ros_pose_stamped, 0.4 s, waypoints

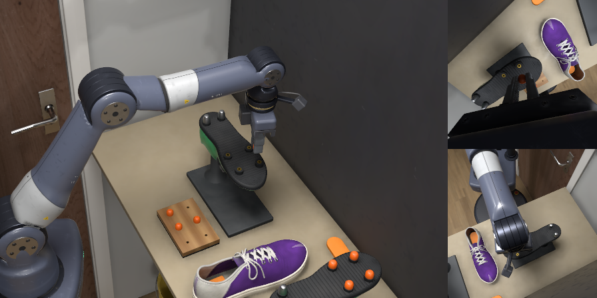R 587 187 261, 0 0 -100, 11 -99 0, 16. Camera 377 -1030 1442, 8 71 -70, 100 -7 4
pose: {position: {x: 0.5868, y: 0.1868, z: 0.2614}, orientation: {x: 0.999, y: 0.053, z: 0.001, w: 0.001}}
gripper: {position: 0.0164}

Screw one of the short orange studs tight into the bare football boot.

pose: {position: {x: 0.5982, y: 0.1940, z: 0.2404}, orientation: {x: 0.998, y: 0.061, z: 0.000, w: 0.001}}
gripper: {position: 0.0000}
